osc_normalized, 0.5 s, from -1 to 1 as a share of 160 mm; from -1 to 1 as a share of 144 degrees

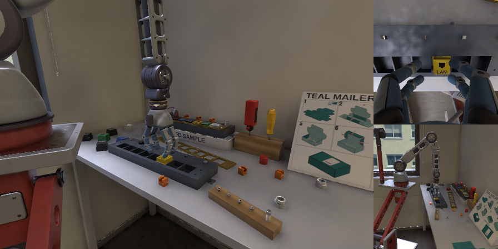R 370 -350 73, 0 -1 -100, -87 -50 0, 53, tips 18 -35 147, 18 34 146, -18 34 146, -18 -34 146. Camera -221 -188 324, 88 -39 -25, -41 -91 -1

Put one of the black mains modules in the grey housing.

[0.645, 0.429, 0.116, 0.001, 0.001, 0.119, 0.14, 0.000, 0.000, 0.000, 0.000, 0.000, 0.000, 0.000, 0.000, 0.000, 0.000, 0.000, 0.000]
